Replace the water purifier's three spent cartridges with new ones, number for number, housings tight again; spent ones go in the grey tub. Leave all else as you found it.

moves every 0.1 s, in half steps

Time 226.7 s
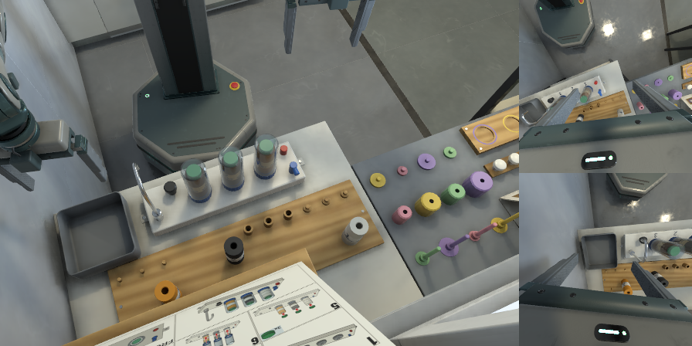C564 R407676327500600500599500515128e363638394 L533653394500600500599500515128e588594459

R498498503 L498498503
B501503499
B504510497
L499498502 B508520495
B511530492
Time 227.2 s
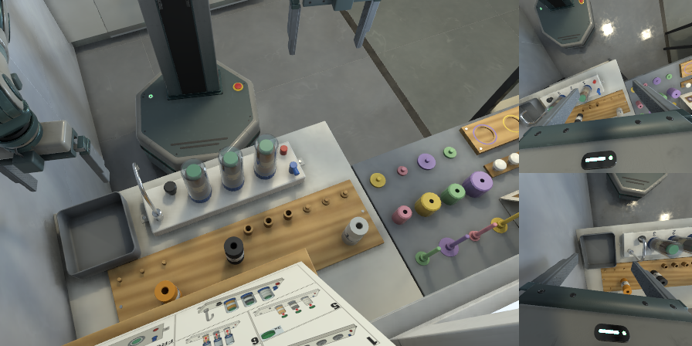C564 R409676326500600500599500514128e367638394 L536653392500600500599500514128e592594456

B515540489
R507498500 B519548487
B522555486
B523560484
B524564483
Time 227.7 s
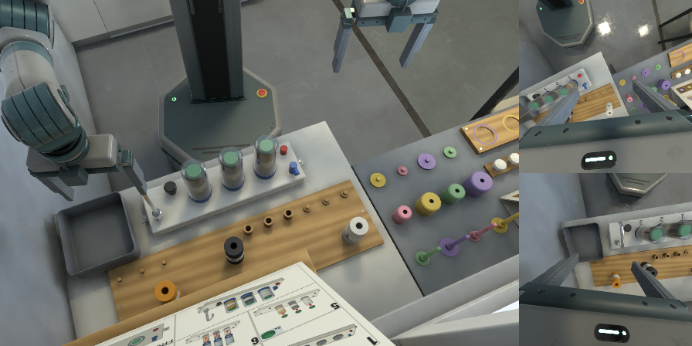C564 R430676320500600500600500509128e388638391 L560653380500600500600500509128e616594442

B525566482
B526566482
B526564483
B524562484
B522557485
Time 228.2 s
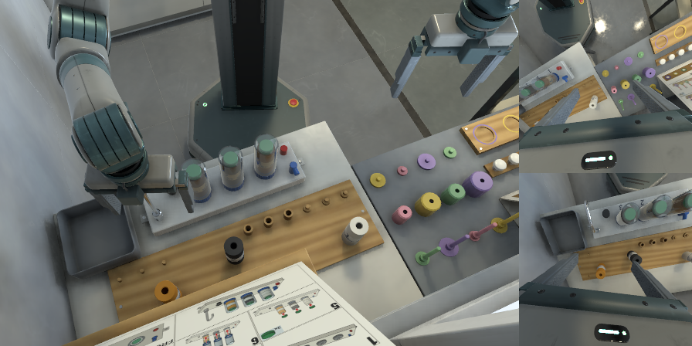C564 R453676312500600500600500503128e416638385 L587653363500600500600500503128e646594423

B519551486
B517543488
B513535490
B510525493
B505514496
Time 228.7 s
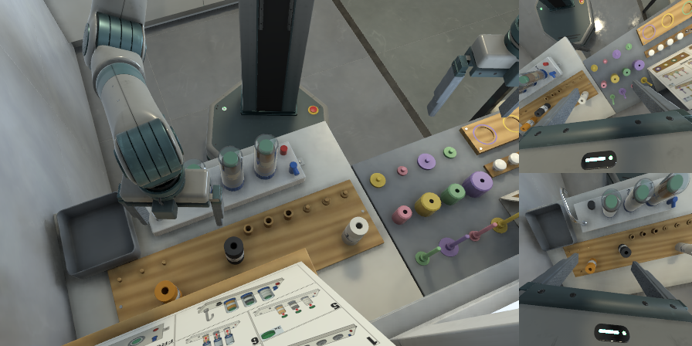C564 R466676307499600500600501499128e432638381 L601653354500600500600500499128e665594409

hold
hold
hold
hold
hold
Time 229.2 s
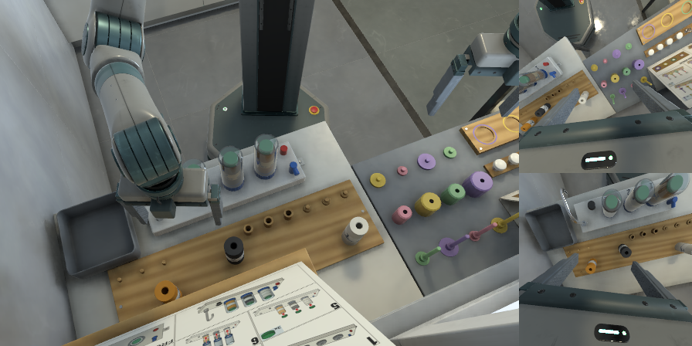C564 R465676307500600500600500499128e433638380 L600653354500600500600500499128e666594408

R502498501 L503500500
hold
hold
R495498504e495496494 Le496506495
Re492496491 Le496508495
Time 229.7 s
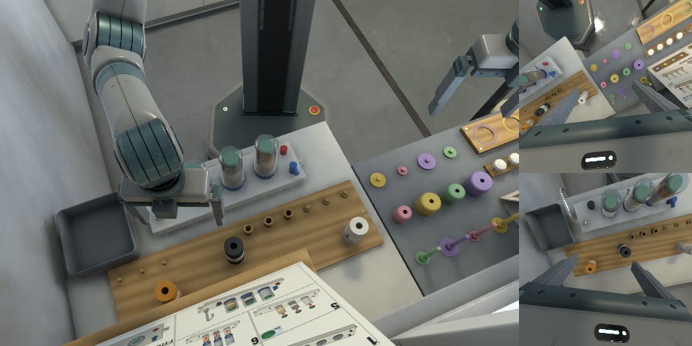C564 R465676307500600500600500499128e433638380 L601653354500600500600500499128e666594408

Re487496487 Le498512493
Re485498486 L499496502e498514493
Re484498485 Le498516493
Re481498485 Le496518492
R498496503e479498484 Le496520492
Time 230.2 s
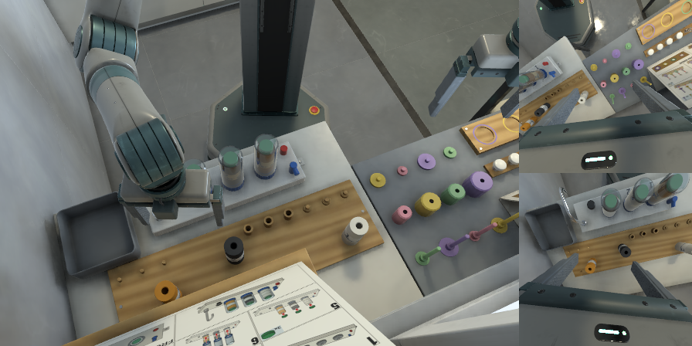C564 R465676307499600500600501499128e430638379 L601653353500600500600500499128e666597407

R498496503e479500484 Le497524490
Re479500481 Le496526489
Re479500481 Le496528489
Re477500480 Le496528489
Re477500480 Le494530488
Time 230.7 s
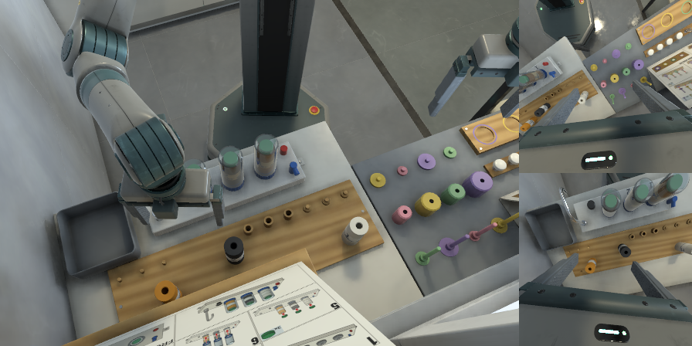C564 R465676307499600500600501499128e425638376 L601653354500600500600500499128e666601406

Re477500480 Le495532486
Re480502480 Le494534485
Re480502480 Le494536485
Re480502480 Le492536484
Re482502481 Le492538484
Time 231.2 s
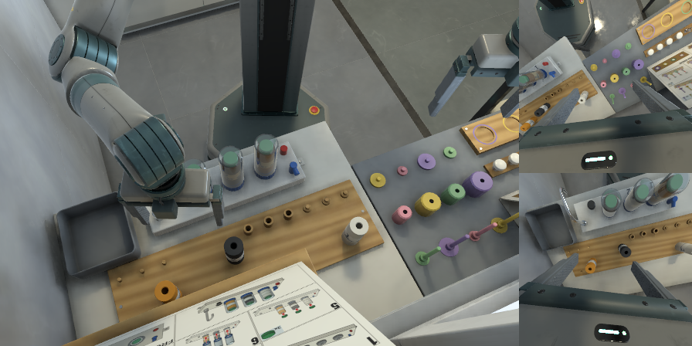C564 R465676307499600500600501499128e420639372 L601653354500600500600500499128e665608405

Re485500481 Le491536483
Re485500483 Le491536483
Re487498485 Le491534483
Re488498486 Le492532484
Re490498487 Le491532486
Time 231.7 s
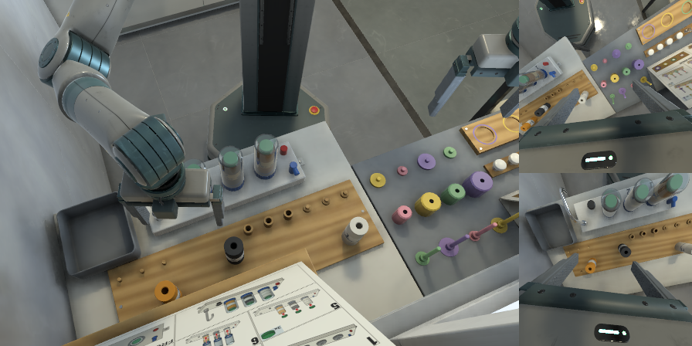C564 R465676307499600500600501499128e416639369 L601653354500600500600500499128e664614402

Re493502487 Le491530486
Re494504488 Le489532484
Re494504488 Le489530484
Re496502489 Le489528484
Re497502490 Le491520488
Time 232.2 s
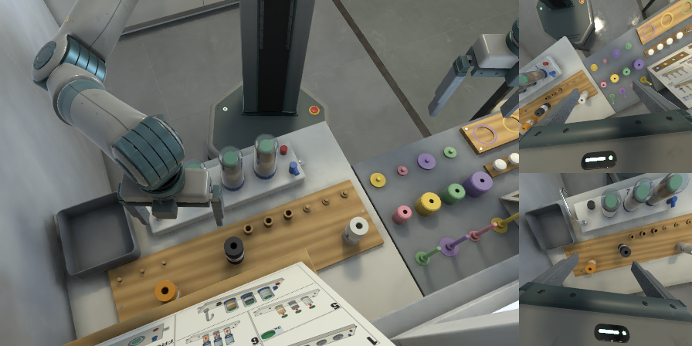C564 R465676307500600500600500499128e414640367 L601653353500600500600500499128e663620400

Re499502492 Le493514490
Re499504492 Le495508494
Re499504492 Le494506495
Re499506492 Le495506496
Re500506493 Le492508497
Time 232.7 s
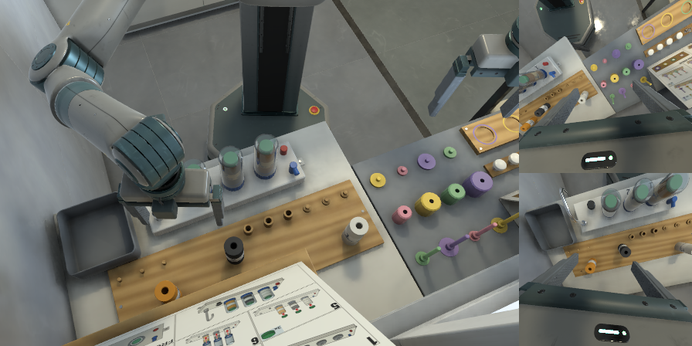C564 R465676307500600500600500499128e413641366 L601653354500600500600500499128e662622399

Re502506494 Le492508497
Re502504494 Le493506500
Re504504495 Le493506500
Re504504495 Le492504501
Re505506496 Le490508500
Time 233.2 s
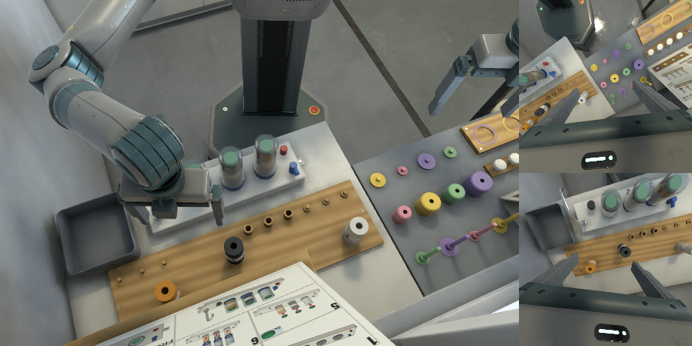C564 R465675307500600500600500499128e413642365 L601653354500600500600500499128e661623400

Re507508498 Le490508500
Re507508498 Le492508501
R500498503e507504498 Le492504501
R499500504e506504499 Le493504502
Re506504499 Le493504502
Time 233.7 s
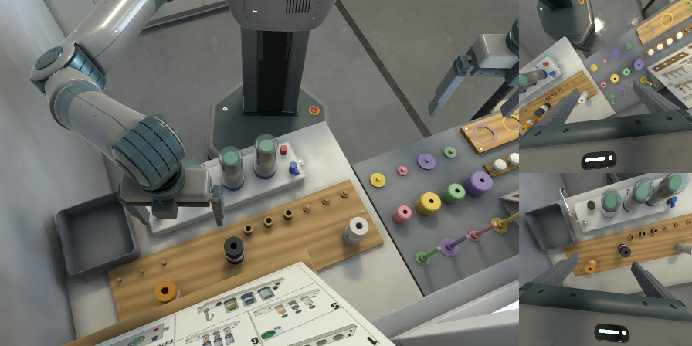C564 R465676307500600500600500499128e413642365 L601653354500600500600500499128e660623401

Re506504499 L498500503e493504502
Re506502499 Le493504502
hold
Re506502499 Le494502501
hold
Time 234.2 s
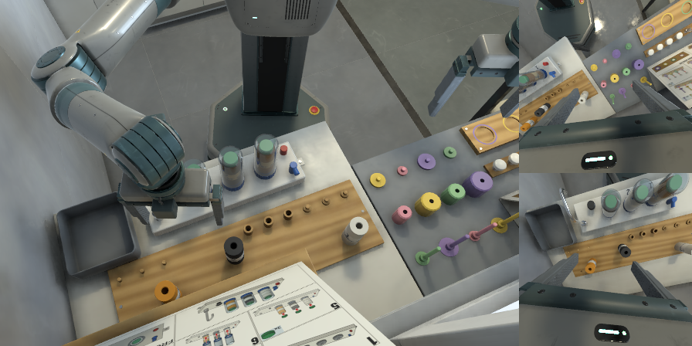C564 R465675307500600500600500499128e414643365 L601653354500600500600500499128e659624402

hold
R499500502
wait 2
R491504511500520500489e487490507 L468510506500514500496e488486493
R484506521498542499471e468476518 L436520509498528499489e477470487
R476510532498568499500e447454533 L396532511498542499500e461454475
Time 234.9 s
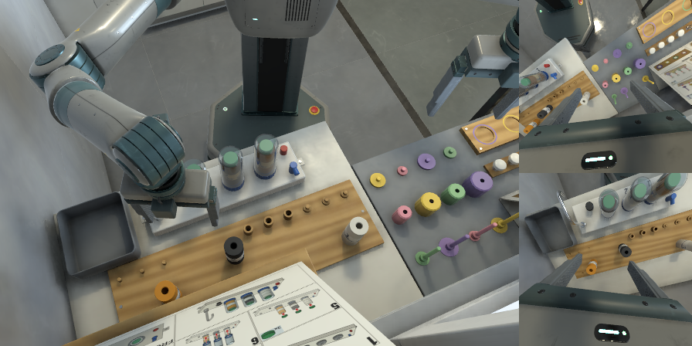C564 R465676308499600500600501491098e412642366 L598654354500600500600500493117e658622402

R468512541498586499483e439436544 L373536514498552499494e447458457
R465516546500598497500e438428548 L359542516500558500500e433470439
R465518549501604498483e442448546 L355546515500560500494e425486427
R465518549501606498500e447474540 L352548515500562503500e415494420
R468518548501602498491e453494532 L352548515500562503493e409502418
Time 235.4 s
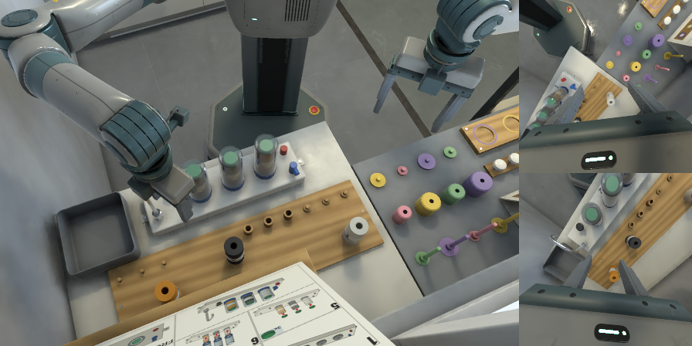C564 R459679316499600499575500434064e400630375 L571663356501600500590499457105e645616391

R471516541501588498500e462502526 L351548517500562503500e400504416
R477512533501570498500 L353548518499562502494e392508417
R486506522501546498500 L351548517499562502500e385512420
R493502512500524500500 L354548516499562502494e380518423
L354548516502560501500e372522427
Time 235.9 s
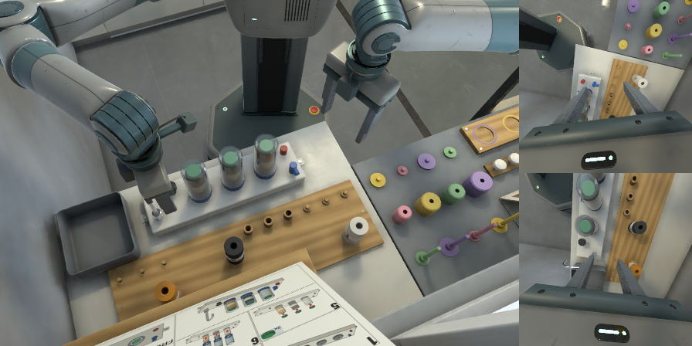C564 R454682322500600500538500407055e393630379 L542672358501600500565499424086e624616375

L354548516502560501494e367524433
L354546516500560503500e364528441
L357544516499560502496e366532448
L372540515499554502500e380530459
L397532512499544502500e399526471
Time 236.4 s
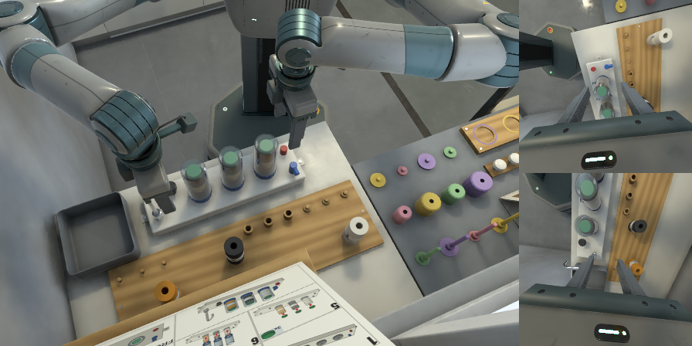C564 R454682322500600500537500407055e393630379 L514681360501600500529500404076e598621363

L434522510499528502500
hold
hold
hold
hold
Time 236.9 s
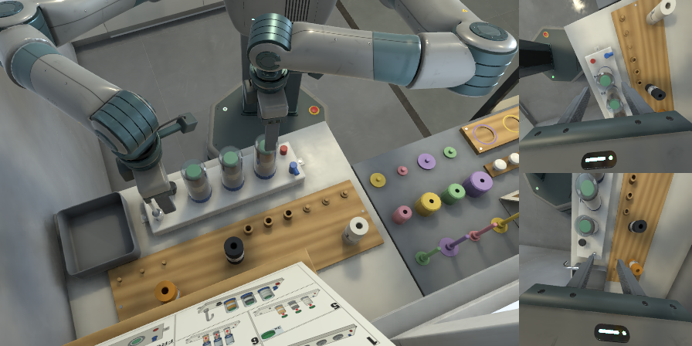C564 R454682322500600500537500407055e393630379 L506684361500600500517500402076e590622361

hold
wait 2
R502496504
R504496505 L503496502
hold
hold
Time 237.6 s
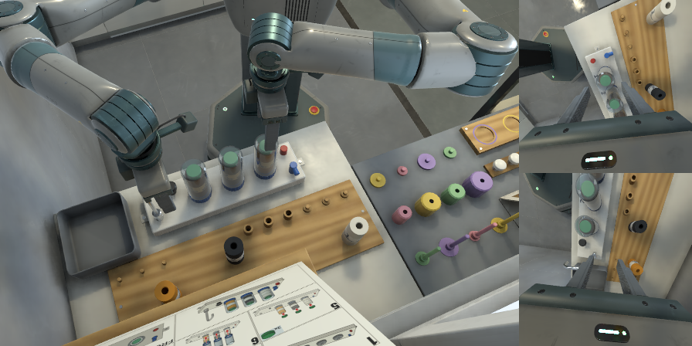C564 R454682322500600500537500407055e393630380 L506684361500600500517500402076e590622361

hold
hold
L503520502500506500500
L505544504502512501497
L505570504502514501500
L504586501500512500500
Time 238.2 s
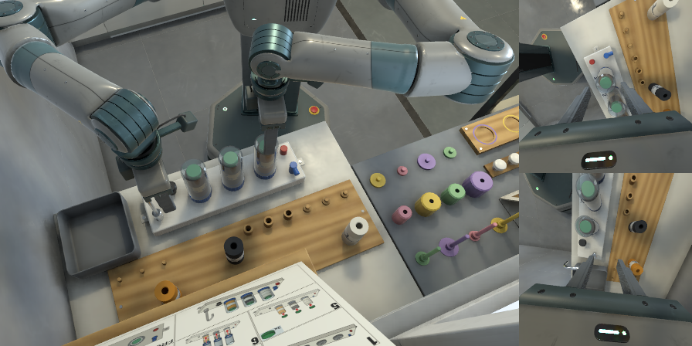C564 R454682322500600500537500407055e393630380 L506691361500600500512500401073e591626360

L503592502500508500500e503556487
L503592502
L502582504
L503568502
L502544501
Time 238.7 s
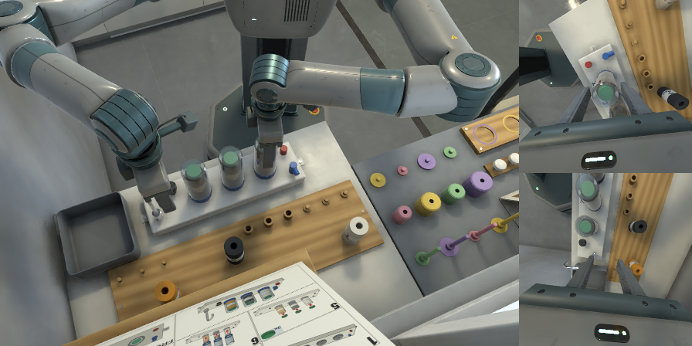C564 R454682322500600500537500407055e393630380 L506708361500600500509500400073e591636357

L502522501
hold
L500500503499500502473
hold
hold
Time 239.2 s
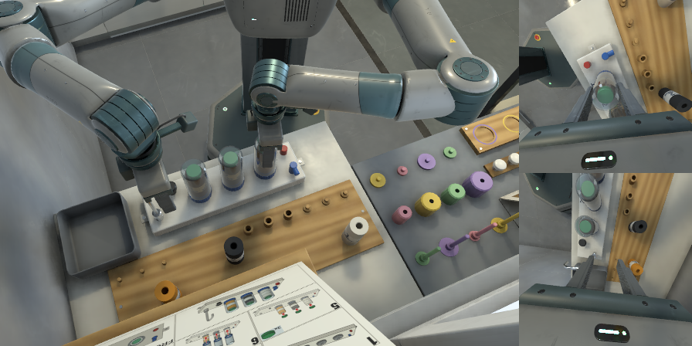C564 R454682322500600500537500407055e393630380 L506710361500600500509500400057e591638357

L502498504
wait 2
L502498504500454500500
L502498504500408500500
L502498504500368500500e500482503
L502498504500352500500
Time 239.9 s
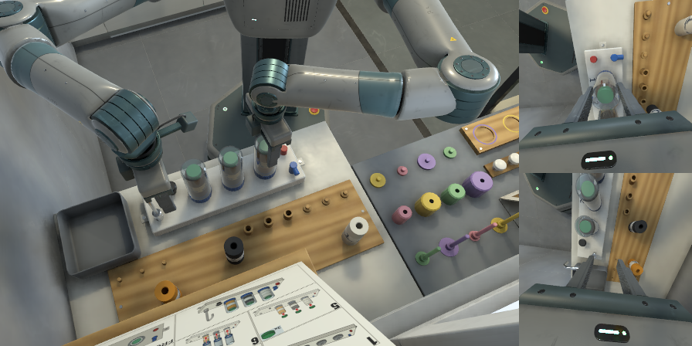C564 R454682322500600500537500407055e393630380 L506709361500600500552500415057e591637357

L503498502500346500500
L503498502500344500500
L503498502500344500500e499476504
L503498502500346500500
L503498502500346500500
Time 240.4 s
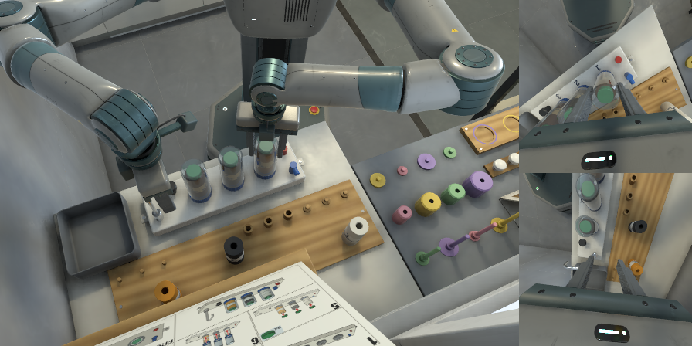C564 R454682322500600500537500407055e393630380 L506709361500600500600500502057e590632358

L503498502500346500500
L503498502500346500500e494476505
L503498502500346500500
L503498502500346500500e494468508
L503498502500346500500
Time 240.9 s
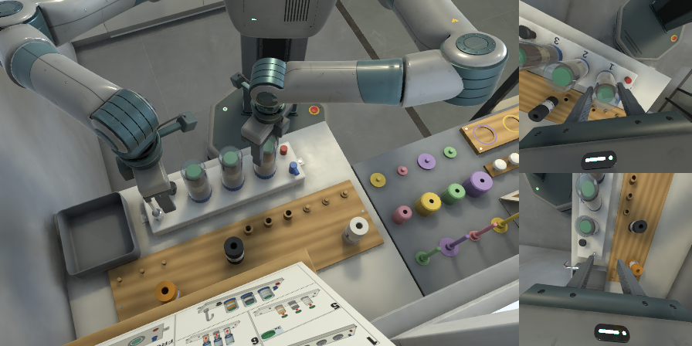C564 R454682322500600500537500407055e393630380 L506709361500600500548500588057e589627359

L503498502500346500500
L503498502500346500500e491468508
L502498504500346500500
L502498504500346500500
L502498504500346500500
